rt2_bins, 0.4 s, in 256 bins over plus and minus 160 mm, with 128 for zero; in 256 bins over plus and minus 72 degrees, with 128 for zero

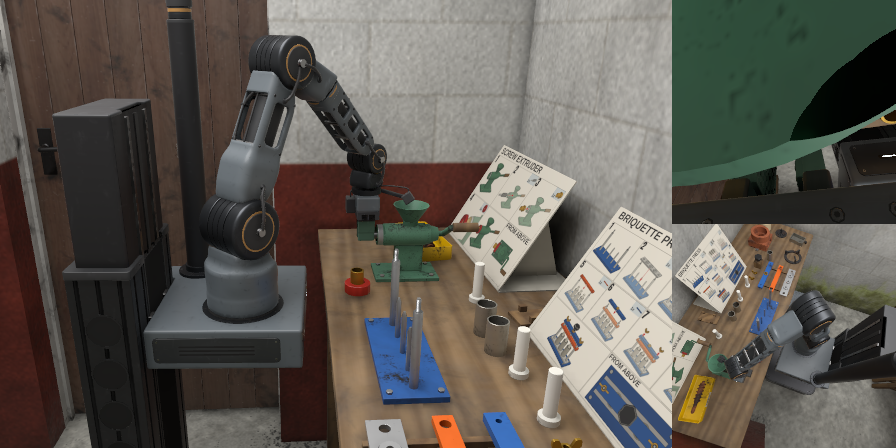R 321 272 908, 1 -1 -100, 4 -100 1, 16. Base. Camera 213 -995 1366, 3 95 -32, 100 -3 1

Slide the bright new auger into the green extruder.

0 132 128 128 128 128 128 255 128 128 128
